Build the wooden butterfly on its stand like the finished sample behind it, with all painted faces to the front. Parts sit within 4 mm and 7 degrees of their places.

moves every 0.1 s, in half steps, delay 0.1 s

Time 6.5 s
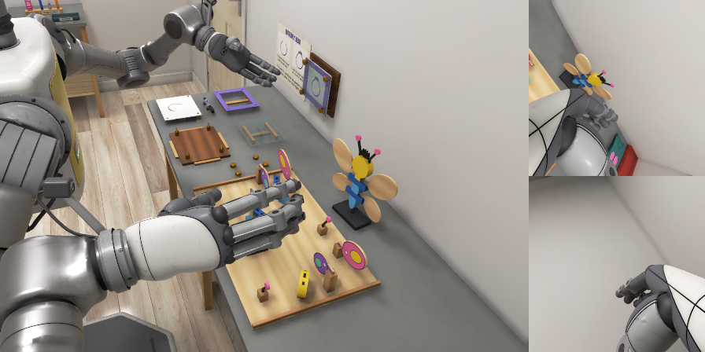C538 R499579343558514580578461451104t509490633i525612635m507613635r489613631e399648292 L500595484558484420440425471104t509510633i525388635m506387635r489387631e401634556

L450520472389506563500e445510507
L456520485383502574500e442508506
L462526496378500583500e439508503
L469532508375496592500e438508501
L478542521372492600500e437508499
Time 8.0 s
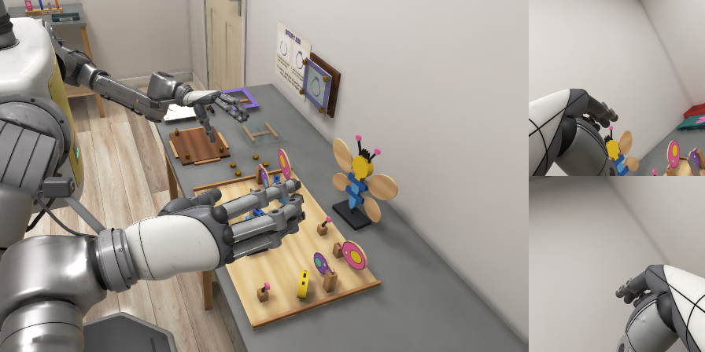C538 R499579343558514580578461451104t509490633i525612635m507613635r489613631e399648292 L479654500554571455423563506104t509510633i525388635m506387635r489387631e354635557

L454592520439462563500e470486499
L456580515450466554500
L461564511463472543500
L469546508474478532500
L478530504485486521500
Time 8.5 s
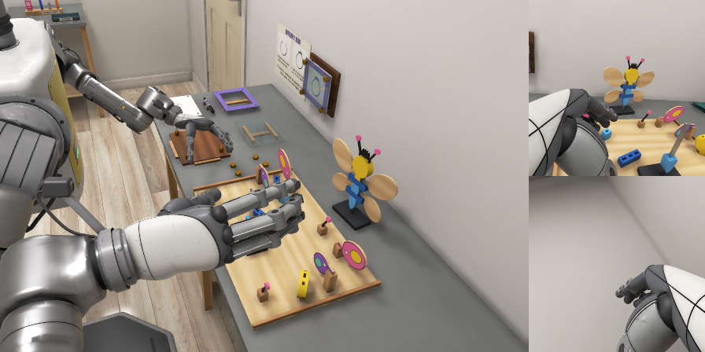C538 R499579343558515580578461451104t509490633i525612635m507613635r489613631e399648292 L467676503536565433409508459104t509510633i525388635m506387635r489387631e346631556

L490514502
L496502501501498502500
hold
L499498498500500500500
hold
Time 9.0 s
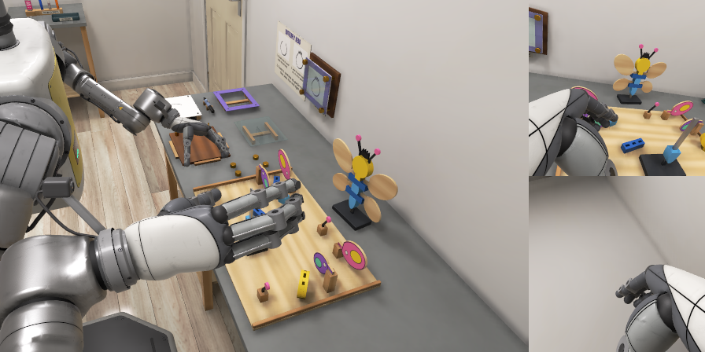C538 R499579343558514580578461451104t509490633i525612635m507613635r489613631e399648292 L465679504535564432411500454104t509510633i525388635m506387635r489387631e344631556

hold
R499498503505498502500
R498496512512492504500
R499492520522486506500e510500498
R499490526532482509500e510498498
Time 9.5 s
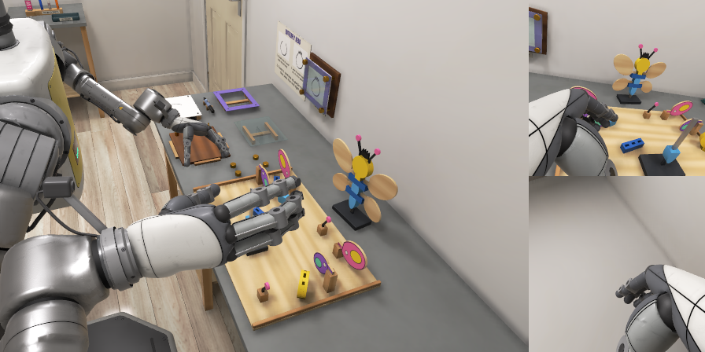C538 R499579345554510583581466452104t509490633i525612635m507613635r489613631e400649292 L465679504535564432411500454104t509510633i525388635m506387635r489387631e344631556

R499490530540476514500e516500498
R499486535549472520500e522500496
R502484538555468526500e526500496
R503482540562462532500e531500496
R505482539569458537500e533500496
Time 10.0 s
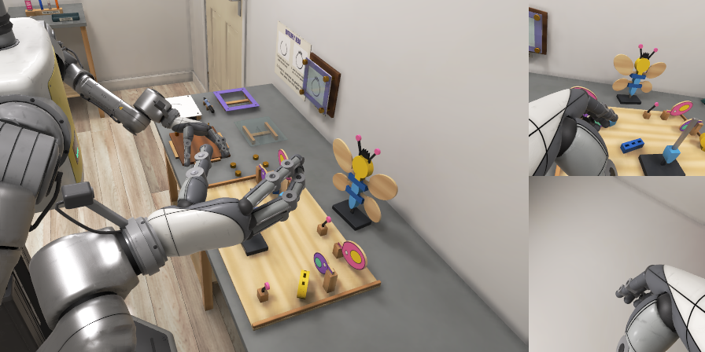C538 R499574355532478592595501468104t509490633i525612635m507613635r489613631e405649291 L465679504535564432411500454104t509510633i525388635m506387635r489387631e344631556

R510484537574456546500e536498494
R514488535578454555500e539498495
R520494535579450564500e539496495
R528502534580448572500e541494495
R535512534579448581500
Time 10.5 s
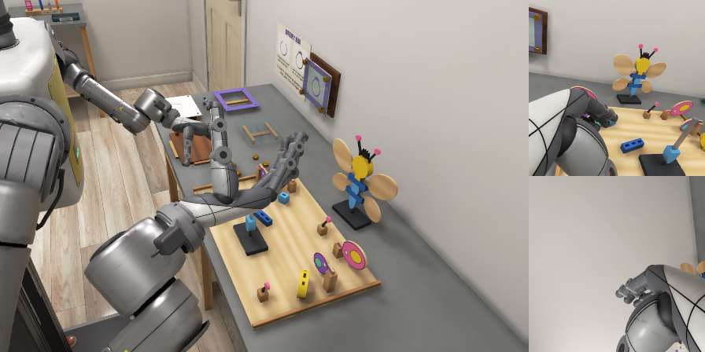C538 R503569365520428567580552531104t509490633i525612635m507613635r489613631e416648290 L465679504535564432411500454104t509510633i525388635m506387635r489387631e344631556

R541524538580446589500
R547538544579446596500e544492498
R550552549575448604500e546490497
R547568554571450610500
R541582561569452615500
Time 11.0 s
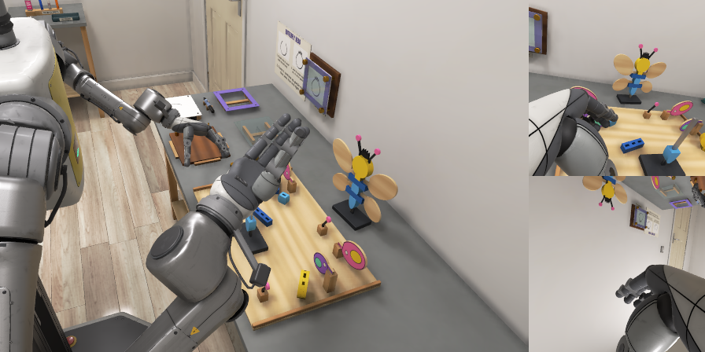C538 R518579375567432529498537593104t509490633i525612635m507613635r489613631e428647289 L465679504535564432411500454104t509510633i525388635m506387635r489387631e344631556

R535594566566456618500
R523602568560460620500
R511610567555464622500
R500614565550472622500
R491616559545480620500e537480496
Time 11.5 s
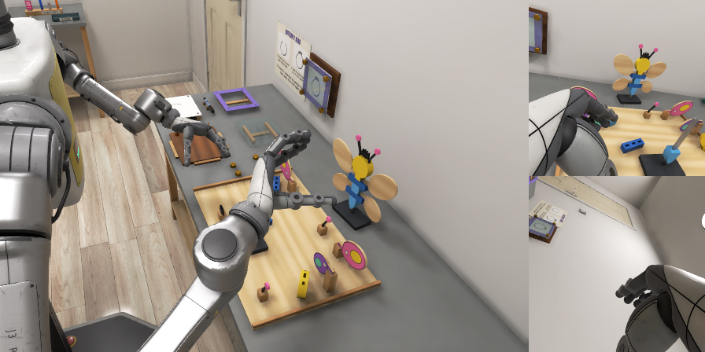C538 R527611394590512542469451581104t509490633i525612635m507613635r489613631e439643288 L465679504535564432411500454104t509510633i525388635m506387635r489387631e344631556

R480616553540486618500e536476494
R475614546535490617500
R470608538531496612500
R465602527523504603500e526478496
R464596518518510596500e526476494
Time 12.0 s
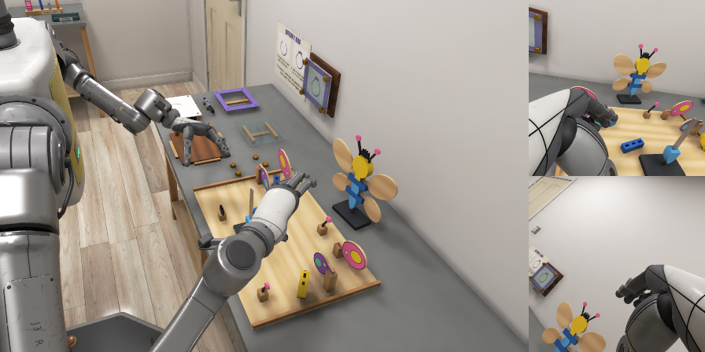C538 R519645409537567564539426555104t509490633i525612635m507613635r489613631e447639288 L465679504535564432411500454104t509510633i525388635m506387635r489387631e344631556

R466588511516512588500e524476495
R465582505510514580500e522478496
R468574500506516569500e520480496
R471564497504516559500e516484498
R474552493502516549500e514486499
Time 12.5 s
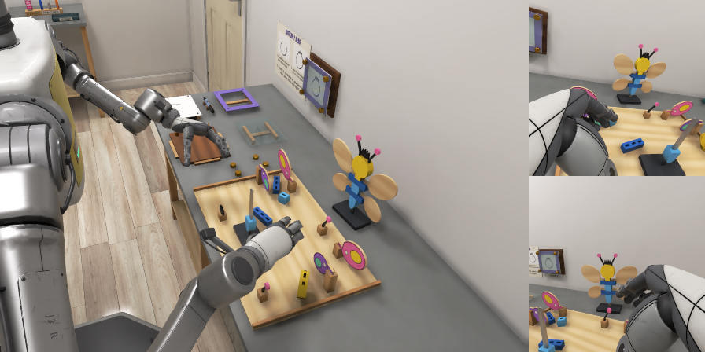C538 R508669411491570571587471539104t509490633i525612635m507613635r489613631e452634287 L465679504535564432411500454104t509510633i525388635m506387635r489387631e344631556

R478542494501514540500
R483532494499510530500
R487522494499506520500
R492510497500504511500
hold
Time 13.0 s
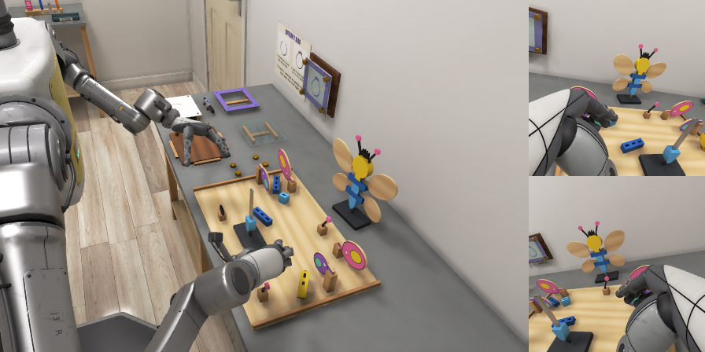C538 R503679410478564574596499530104t509490633i525612635m507613635r489613631e454632287 L465679504535564432411500454104t509510633i525388635m506387635r489387631e344631556

hold
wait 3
R497498497
hold
hold
hold
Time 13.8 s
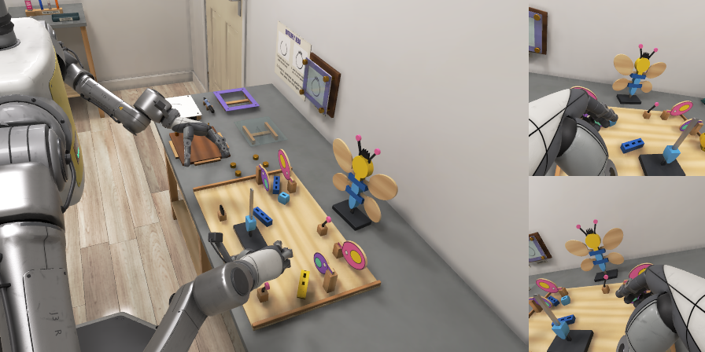C538 R503679410478564573596500529104t509490633i525612635m507613635r489613631e454632287 L465679504535564432411500454104t509510633i525388635m506387635r489387631e344631556

Li499500500m500502500
Li497500500m499521498r499511501
Li494500500m499547484r499545493
Li493500500m500557458r500563468
Lm501539455r501551444
Lm501516469r502522451
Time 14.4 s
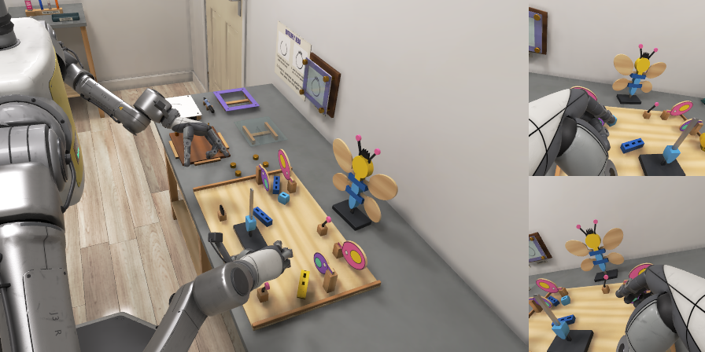C538 R503679410478564573596500529104t509490633i525612635m507613635r489613631e454632287 L465679504535564432411500454077t509510633i518388634m505446605r487446610e344631556

hold
Lm500501493r500500492
Lt500498501i499501500r500500498
L506504498t501494501i500504501
L519514495500498500500t502491500i500506500m500500499
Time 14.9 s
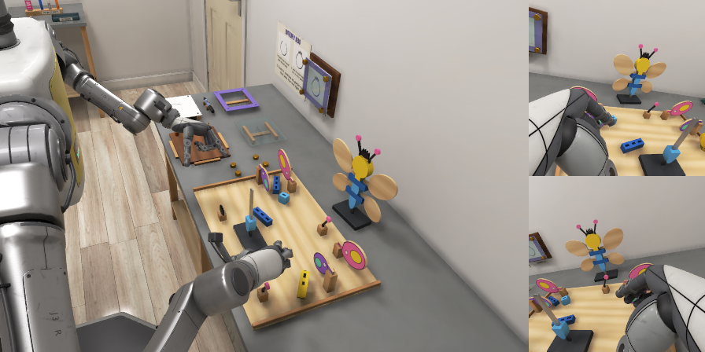C538 R503679410478564573596500529104t509490633i525612635m507613635r489613631e454632287 L466679504535564432411500454071t509509633i516392635m506453581r489457571e344631556

L534528489500494500500t502490500i500507499
R500498500 L548538485501490497500t501494499i500507499e538564472
L557546482501490497500t501495499i500507499e545574463
L565552481502488499500t501493500i500509500
L567556480502488499500t502491500i500510500
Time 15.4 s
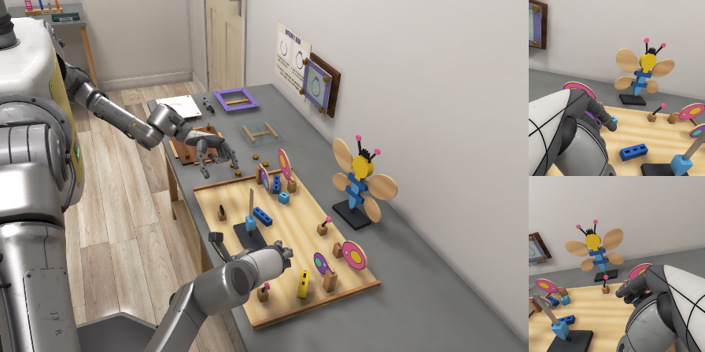C538 R503679410478564573596500529104t509490633i525612635m507613635r489613631e454632287 L478689500540564434414501449051t511496634i517404635m506453581r489457571e353645550

L569554479502488499500t502490500i500510500
L569556479502486499500t502489500i500510500
L569554479501486497500t502489500
L561552480501488497500t502491500i500505500
L549550483502490499500t500499500i500501500
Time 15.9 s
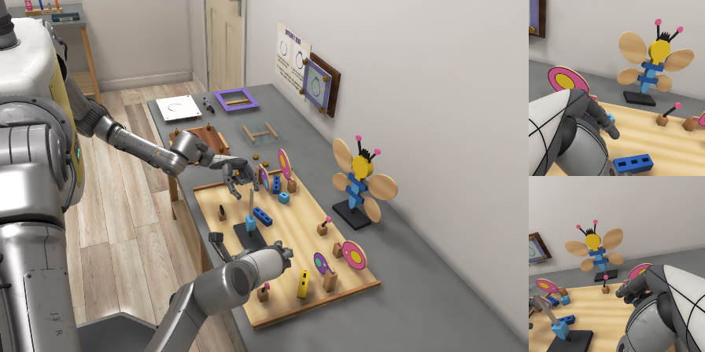C538 R503679410478564573596500529104t509490633i525612635m507613635r489613631e454632287 L498705495548564440421502439028t514480634i517419635m506453581r489457571e368665533

L532542488t500497500i501509499m500500499r500500499e533528457
L517530489t500502500i500501500r501500500e519516473
L507518495500498500500t500498500i499501500e510510481
Lt500493499i500505499r500500499e503504490
L496500501t501483497i501516497m500500497r499500497
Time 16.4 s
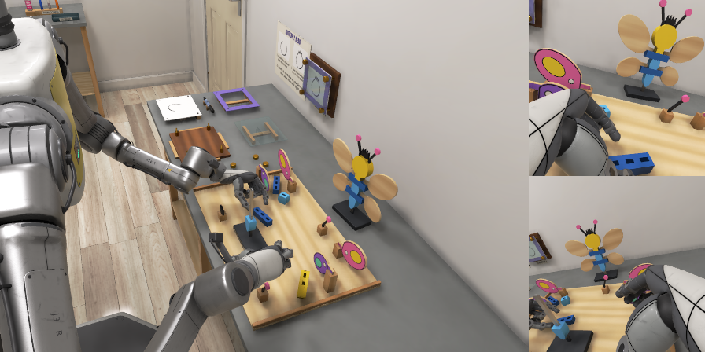C538 R503679410478564574596500529104t509490633i525612635m507613635r489613631e454632287 L505714492550564442423502436024t514478634i517422635m506453580r490457571e375672522

Lt500500501i500499500m500500501r499500500
hold
Li499491502r500500502
hold
L496496500
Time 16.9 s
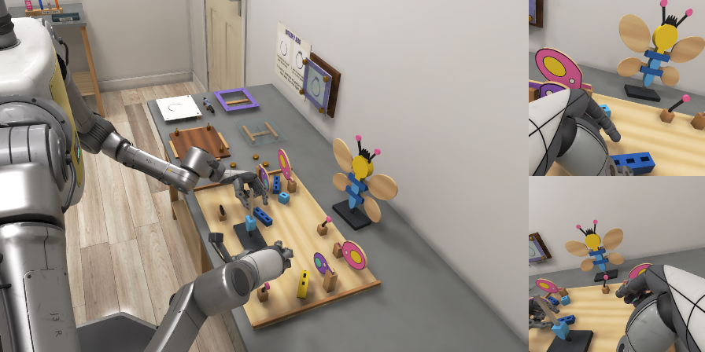C538 R503679410477564574596500529104t509490633i525612635m507613635r489613631e454632287 L505714492550564442423502436021t514476635i517423635m506453580r489457571e375672521

hold
L498498501
hold
hold
L504512494
L508524488
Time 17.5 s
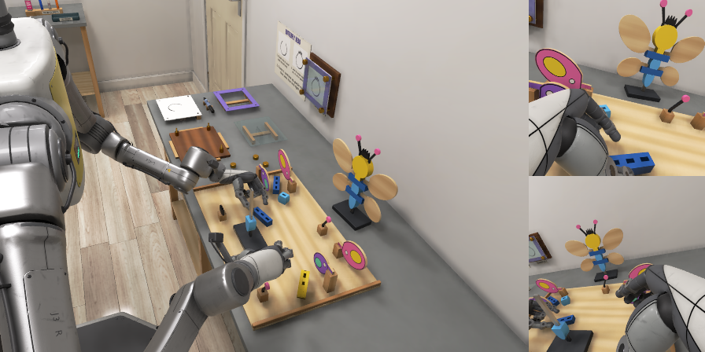C538 R503679410477564574596500529104t509490633i525612635m507613635r489613631e454632287 L505714492550564442423502436022t514476635i517422636m506453580r489457571e375672521

L509528486
L508524488
L504512494
L500504500
hold
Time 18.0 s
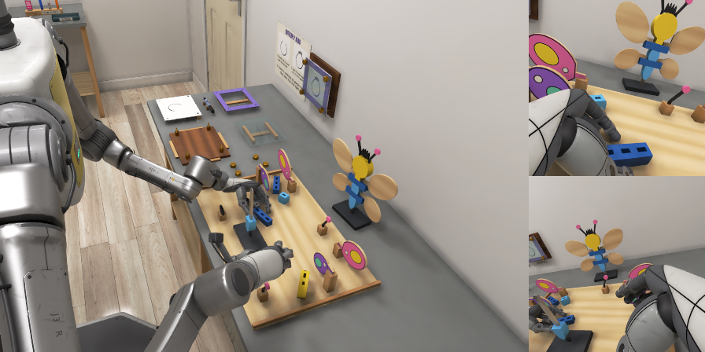C538 R503679410477564574596500529104t509490633i525612635m507613635r489613631e454632287 L508720489550564442423502436022t514476635i517422636m506453580r489457571e377675516

hold
Lt501496500i500502500
Lt501492500i499506500
Li500509500
Lt501494500i500508500
Lt501495500i500507500
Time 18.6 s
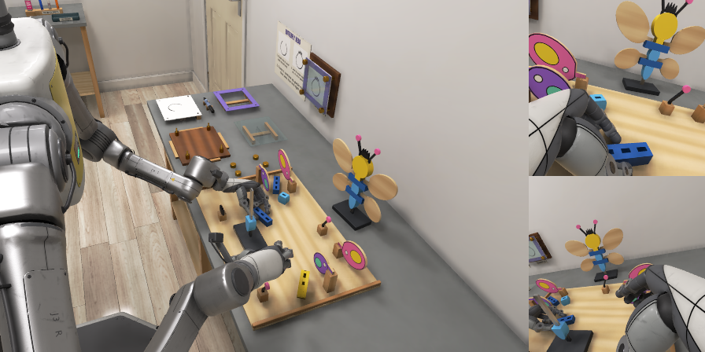C538 R503679410477564574596500529104t509490633i525612635m507613635r489613631e454632287 L508720489550564442423502436013t515469635i516427636m506453580r489457571e377675515

Lt500497499i500504499
Lt501492497i501509497m500500498r500500498
Lt501486495i502514495m500500496r500500497
L498494501t501485495r500500497
L498480501t501484495i502514495m500500497r500500497
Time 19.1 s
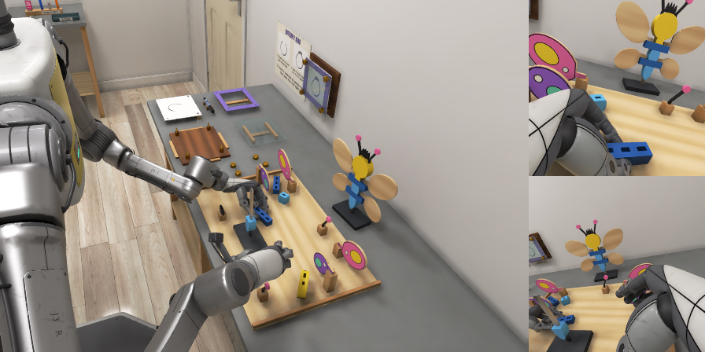C538 R503679410477564574596500529104t509490633i525612635m507613635r489613631e454632287 L508720489550564442423502436007t516466634i517433635m507453578r489457569e377675515

L497460499t501485496m500500497r500500497
L494440496500504500500t501485496m500500497r500500497e501478545
L489422494500508500500t501485496m500500497r500499497e503466561
L483410490500510500500t501484495m500500497r500499497e504458569
L480404487500512500500t501484495m500500497r500499497e507454572
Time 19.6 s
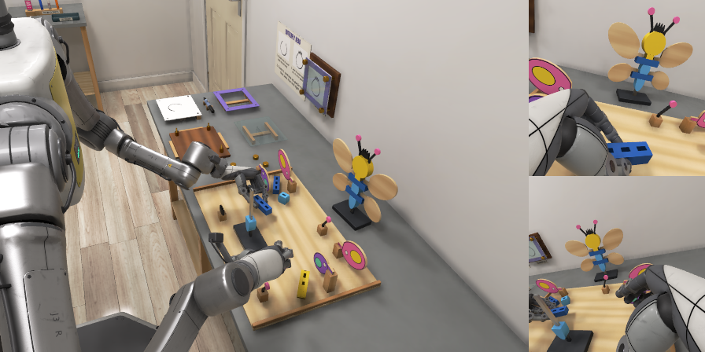C538 R503679410477564574596500529104t509490633i525612635m507613635r489613631e454632287 L506705487548564440421502439007t516466634i517434635m507453573r489456564e377671524

L482400486499514498500t501484495m500500497r500499497e513450570
L481400484498514501500t501485495m500500497e516446567
L481400484498514501500t501485495m500499497r500499499e519442565
L480402482500514500500t501485496r500498499e523442560
L484410470500516500500t501485496m500499499e531450546
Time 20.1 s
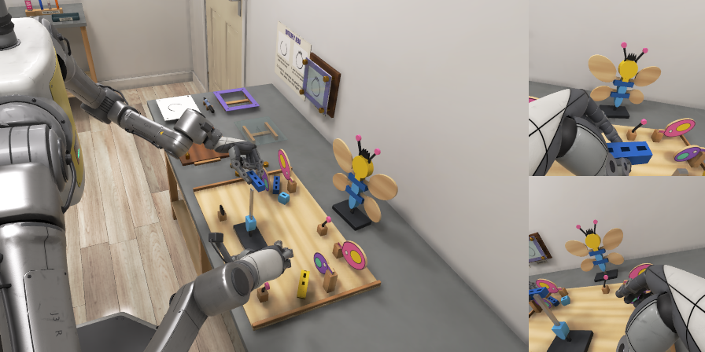C538 R503679410477564574596500529104t509490633i525612635m507613635r489613631e454632287 L501678483541564435414502448007t516466634i517433635m507452568r489454561e380658542

L489426451500516500500t501485496e541464529
L497458437500514500500t501485495
L505488436499512498500t501485495
L503510454t501485495
L500520478t501485496
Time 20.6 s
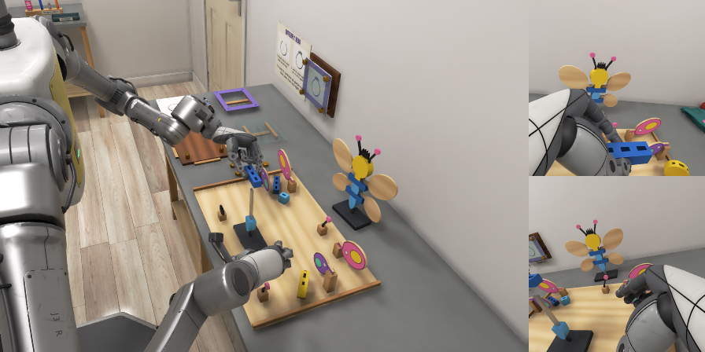C538 R503679410477564574596500529104t509490633i525612635m507613635r489613631e454632287 L500666468533564431409502459007t516466634i517433635m507452568r489453560e390652546

L497514493498502501500t501485496
Lt501485496
L499500503500500500500t501485495
Lt501485495
Lt500485495
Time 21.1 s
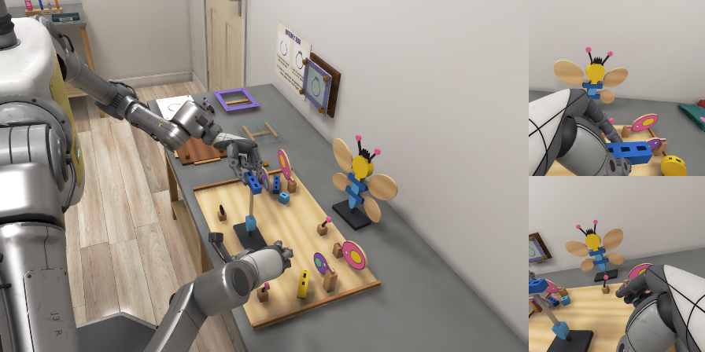C538 R503679410477564574596500529104t509490633i525612635m507613635r489613631e454632287 L500669467532564430408502460007t516466634i517433635m507452568r489453560e390655543

L496502500499498503500t500485495
L495506498t500485496
L496508500499498503500t500485496
L498510501t500485496
L498512501t500485495
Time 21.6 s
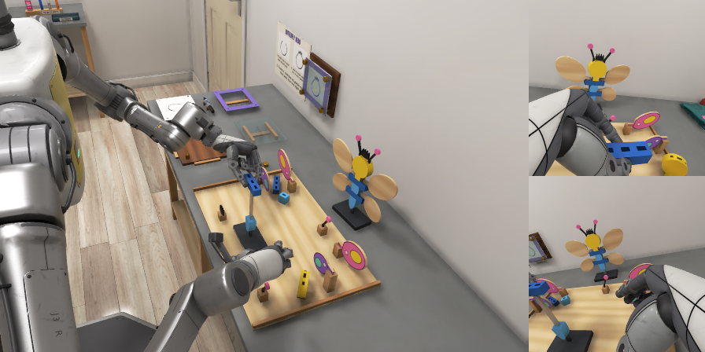C538 R503679410478564574596500529104t509490633i525612635m507613635r489613631e454632287 L499671467532564430409500459007t516466634i517433635m507452568r489453560e390655543

L497512499t500485495
L496514500t500485495
L496520501t500485495
L498526501t500485495e493506494
L498534501t500485496e493508492
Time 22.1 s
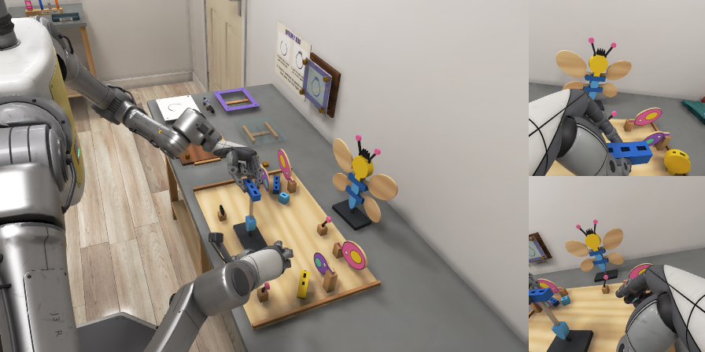C538 R503679410477564574596500529104t509490633i525612635m507613635r489613631e454632287 L499676466531564430409499459007t516466634i517433635m507452568r489453560e388657541

L498544501t500485496
L498552501t500485496
L498554501t500484495
L496552501t500484495
L496550501t500484495
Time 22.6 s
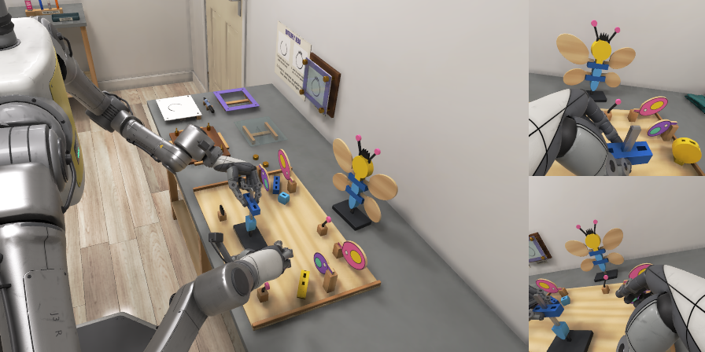C538 R503679410478564574596500529104t509490633i525612635m507613635r489613631e454632287 L499689466531564430409499459007t516466634i517433635m507452568r489453560e385662537

L498546501t500484495
L498534501t500484495
L498520501t500484495
Lt500484495
Lt500484495
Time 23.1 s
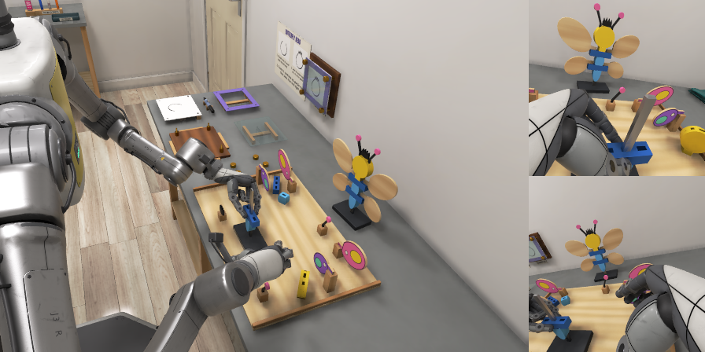C538 R503679410478564574596500529104t509490633i525612635m507613635r489613631e454632287 L499699466531564430409500459007t516466634i517433635m507452568r489453560e382666532

L498500501t500484495
Lt500484495
Lt500484495
Rr500498500 Lt500484495
Rr499479500 Lt500484495
Ri501500500r499445485 Lt500484495
Rr500438458 Lt500484495
Rr501459444 Lt500484495
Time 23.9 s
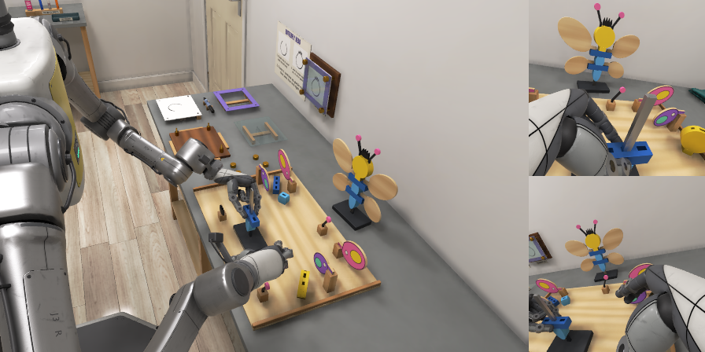C538 R503679410477564574596500529104t509490633i525612635m507613635r487569623e454632287 L499699466532564430409500459007t516466634i517433635m507452568r489453560e382666531

Rr502487459 Lt500484495
Lt500484495
Rr501500495 Lt500484495
R498498501497500499500t501504501i500498501m500498500 Lt500488496i502510497
R507500506492500497500t501507501i500494501m500495500e526490507 Lt500496499i501504499
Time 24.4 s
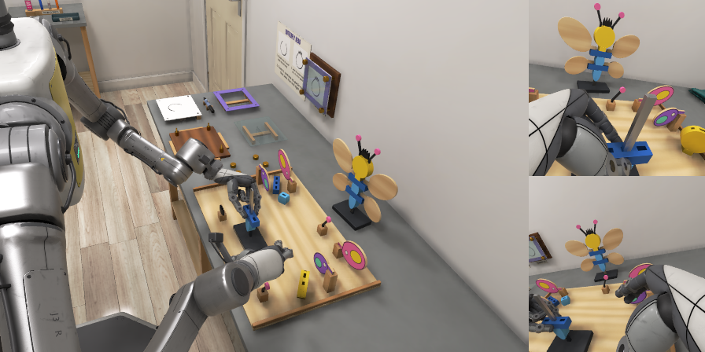C538 R503679410478564573596500529104t509490633i526612635m507613635r490544572e454632287 L499699466532564430409500459007t516466634i517433635m507452568r489453560e382666531

R520504513490498495500t501509500i500491500m500492500 Lt500501500i500499500
R536506520482498492500t502510500i500492499m500490500 L498498501
R544508524475498491500t502510500m500489500 Lt500501500
R550510528471498488500t502510500i500495499m500489500 Li500499500
R553510531469498486500t502510500i500493500m500490500 L497496503t500503500i500497500
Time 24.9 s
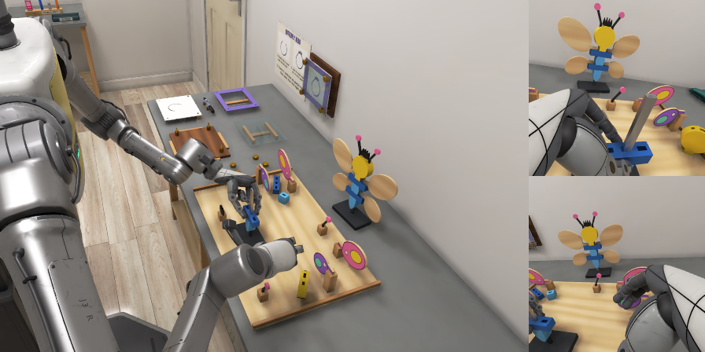C538 R512681414481576562595499531078t511505634i526600635m506598635r490543572e466629292 L499699466532564430409500458010t515468634i517432635m507452568r489453560e382666531

R554510533466498485500t502510500i500490500m500490500 L493482509t499507500i500493500m500501503r500502503e501486519
R554512534466498485500t502510500i500490500m500490500 L486468518m500500505r500501505e498474533
R556512534468496485500t502510500i500489500m500489500 L466464533500504500500m500500506r500501506e480462549
R556512532469496486500t501509500i500490500m500489500 L447464545500508500500t500501500m500500507r500501506
R554510533467498487500t501509500i500489500m500489500 L428468552499512498500m500500506r500501505
